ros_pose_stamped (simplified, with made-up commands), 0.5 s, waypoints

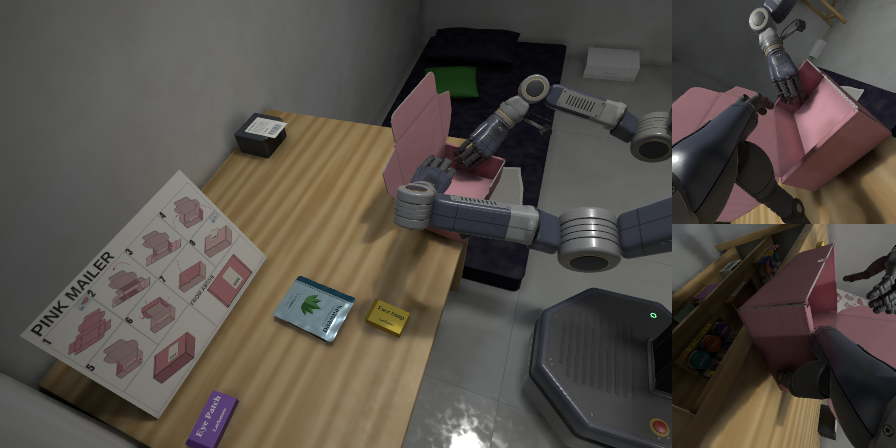R 575 -157 807, 60 -7 -79, 11 99 -1, 3, tips 15 50 122, 21 69 125, 3 68 123, -12 67 120, -27 68 109. L 617 91 894, 26 -34 -90, 26 92 -27, 96, tips 15 36 107, 21 -129 108, 4 -130 109, -13 -130 105, -30 -124 85. Base. Camera 474 750 1613, 34 -56 -76, -91 -38 -14
right_pose: {position: {x: 0.5751, y: -0.1574, z: 0.8069}, orientation: {x: 0.049, y: 0.946, z: -0.021, w: 0.321}}
right_gripper: {position: 0.0033}
right_thumb: {thumb_x: 0.0154, thumb_y: 0.0502, thumb_z: 0.1224}
right_index: {index_x: 0.0208, index_y: 0.0690, index_z: 0.1246}
right_middle: {middle_x: 0.0033, middle_y: 0.0679, middle_z: 0.1234}
right_ring: {ring_x: -0.0124, ring_y: 0.0671, ring_z: 0.1202}
right_little: {little_x: -0.0270, little_y: 0.0682, little_z: 0.1095}
left_pose: {position: {x: 0.6175, y: 0.0908, z: 0.8936}, orientation: {x: 0.112, y: 0.969, z: -0.159, w: 0.151}}
left_gripper: {position: 0.0960}
left_thumb: {thumb_x: 0.0147, thumb_y: 0.0357, thumb_z: 0.1068}
left_index: {index_x: 0.0209, index_y: -0.1289, index_z: 0.1078}
left_middle: {middle_x: 0.0037, middle_y: -0.1298, middle_z: 0.1088}
left_ring: {ring_x: -0.0127, ring_y: -0.1299, ring_z: 0.1051}
left_little: {little_x: -0.0305, little_y: -0.1239, little_z: 0.0846}
base: {forward: 0.0000, left: 0.0000, turn_left: 0.000}

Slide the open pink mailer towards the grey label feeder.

right_pose: {position: {x: 0.5743, y: -0.1579, z: 0.7994}, orientation: {x: 0.047, y: 0.944, z: -0.024, w: 0.326}}
right_gripper: {position: 0.0000}
right_thumb: {thumb_x: 0.0178, thumb_y: 0.0757, thumb_z: 0.1081}
right_index: {index_x: 0.0207, index_y: 0.0560, index_z: 0.1215}
right_middle: {middle_x: 0.0041, middle_y: 0.0554, middle_z: 0.1176}
right_ring: {ring_x: -0.0124, ring_y: 0.0621, ring_z: 0.1183}
right_little: {little_x: -0.0270, little_y: 0.0679, little_z: 0.1095}
left_pose: {position: {x: 0.6091, y: 0.0953, z: 0.8456}, orientation: {x: 0.092, y: 0.968, z: -0.048, w: 0.231}}
left_thumb: {thumb_x: 0.0151, thumb_y: 0.0290, thumb_z: 0.1127}
left_index: {index_x: 0.0210, index_y: -0.1193, index_z: 0.1152}
left_middle: {middle_x: 0.0038, middle_y: -0.1197, middle_z: 0.1170}
left_ring: {ring_x: -0.0126, ring_y: -0.1200, ring_z: 0.1137}
left_little: {little_x: -0.0287, little_y: -0.1173, little_z: 0.0919}
